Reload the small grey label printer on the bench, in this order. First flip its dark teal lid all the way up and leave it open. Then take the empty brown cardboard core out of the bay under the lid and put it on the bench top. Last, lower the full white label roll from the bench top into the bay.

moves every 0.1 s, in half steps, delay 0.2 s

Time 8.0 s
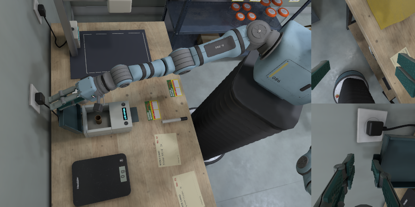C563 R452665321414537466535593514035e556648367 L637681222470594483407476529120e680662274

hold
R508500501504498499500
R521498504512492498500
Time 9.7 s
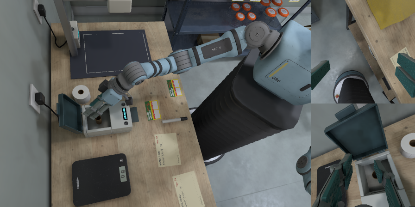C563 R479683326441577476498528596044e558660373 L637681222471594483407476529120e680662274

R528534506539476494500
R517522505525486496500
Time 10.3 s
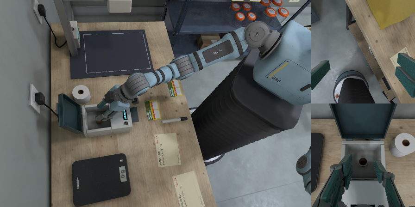C563 R485690327447584489479500598044e561661369 L637681222471594483407476529120e680662274

R497508500
R494520499
R489536499
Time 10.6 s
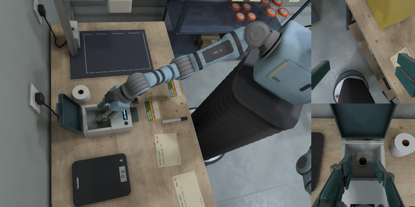C563 R485690328447584489480500598044e561661369 L637681222470594483407476529120e680662274

R485550497
R483554495
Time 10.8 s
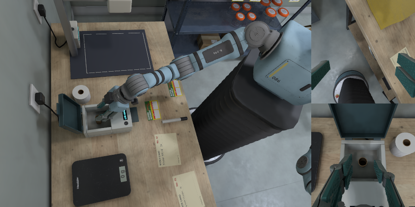C563 R484692327447584489480500598044e561661368 L637681222470594483407476529120e680662274

R486552496
R490542497
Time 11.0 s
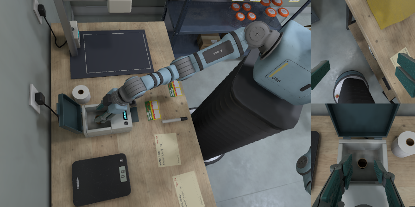C563 R482699327447584489480500598044e561661367 L637681222470594483407476529120e680662274

R493534498
R496524498
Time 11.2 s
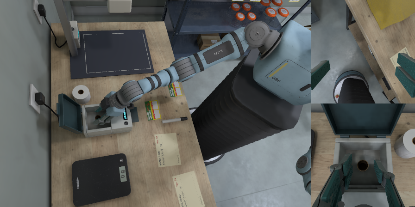C563 R481703327447584489480500598044e561661366 L637681222470594483407476529120e680662274

R496516498
R499508498
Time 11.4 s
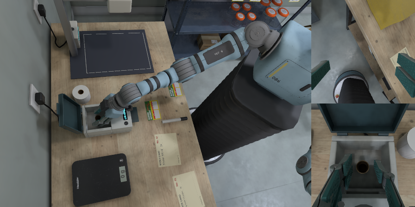C563 R480707327447584489480500598044e561660365 L637681222470594483407476529120e680662274

hold
hold
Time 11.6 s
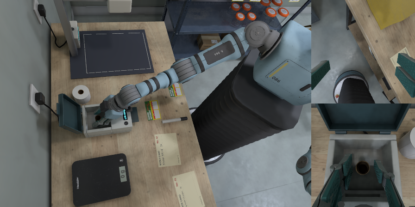C563 R480709326447584489480500598044e561660364 L637681222470594483407476529120e680662274

hold
R500500500500500500474
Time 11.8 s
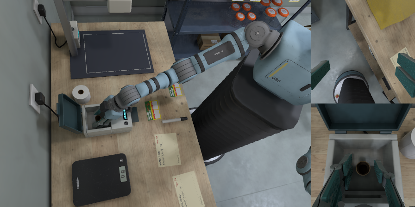C563 R480709326447584489480500598044e561660364 L637681222471594483407476529120e680662274

hold
hold
